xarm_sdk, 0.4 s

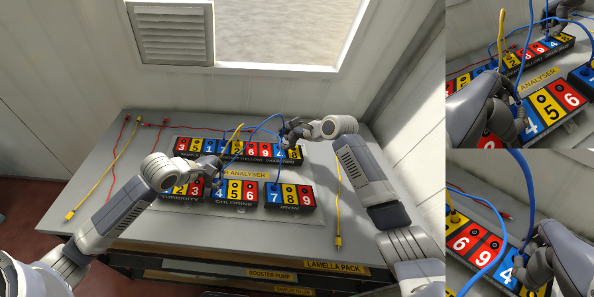R 640 -155 859, -1 34 -94, 98 17 5, 2, tips 17 34 107, 19 57 109, 7 45 62, -10 43 55, -22 42 50. L 459 46 857, -3 -43 -90, -98 18 -5, 2, tips 19 -35 107, 18 -58 109, 6 -45 63, -10 -43 56, -22 -42 51. Base. Camera 110 8 1388, 68 6 -73, 9 -100 0
right.set_servo_cartesian([639.6, -155.0, 859.1, 176.9, -19.7, 100.7])
right.set_gripper_position(18)
right.move_thumb(16.9, 34.3, 106.8)
right.move_index(18.9, 57.2, 109.1)
right.move_middle(6.6, 45.4, 62.5)
right.move_ring(-10.0, 43.3, 55.5)
right.move_little(-22.0, 42.0, 50.5)
left.set_servo_cartesian([459.1, 46.1, 857.4, -176.8, -25.4, -101.5])
left.set_gripper_position(14)
left.move_thumb(19.2, -34.8, 107.0)
left.move_index(18.2, -57.6, 109.2)
left.move_middle(6.0, -45.2, 62.7)
left.move_ring(-9.9, -43.1, 55.7)
left.move_little(-21.9, -41.9, 51.1)
base.move(0.0, 0.0, 0.0)

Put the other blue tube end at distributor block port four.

right.set_servo_cartesian([639.1, -155.0, 845.0, 177.3, -19.6, 100.6])
right.set_gripper_position(1)
right.move_thumb(20.3, 59.4, 88.4)
right.move_index(24.7, 29.9, 85.0)
right.move_middle(6.6, 45.4, 62.4)
right.move_ring(-10.2, 43.6, 55.4)
right.move_little(-21.7, 42.0, 50.4)
left.set_servo_cartesian([459.7, 45.1, 849.1, -177.2, -25.4, -101.4])
left.set_gripper_position(4)
left.move_thumb(21.7, -62.1, 85.4)
left.move_index(25.5, -29.0, 86.0)
left.move_middle(6.0, -44.8, 62.6)
left.move_ring(-10.1, -42.5, 55.9)
left.move_little(-21.2, -41.2, 51.2)
base.move(0.0, -0.2, 0.0)
